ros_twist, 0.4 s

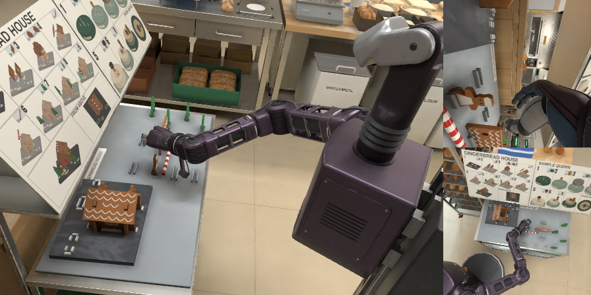R 635 -144 119, 57 -58 -59, 80 54 25, 28, tips 13 19 105, 20 60 105, 5 60 105, -8 34 56, -18 33 50. Base. Camera 46 547 855, 36 -69 -63, -84 -54 11

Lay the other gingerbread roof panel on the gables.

twist: {linear: {x: 0.025, y: -0.049, z: -0.070}, angular: {x: -0.41, y: 0.25, z: -0.16}}
gripper: {position: 0.028}
thumb: {thumb_x: 0.000, thumb_y: 0.000, thumb_z: 0.000}
index: {index_x: 0.000, index_y: 0.000, index_z: 0.000}
middle: {middle_x: 0.000, middle_y: 0.000, middle_z: 0.000}
ring: {ring_x: 0.000, ring_y: 0.000, ring_z: 0.000}
little: {little_x: 0.000, little_y: 0.000, little_z: 0.000}
cmd_vel: {linear: {x: 0.000, y: 0.000}, angular: {z: 0.000}}
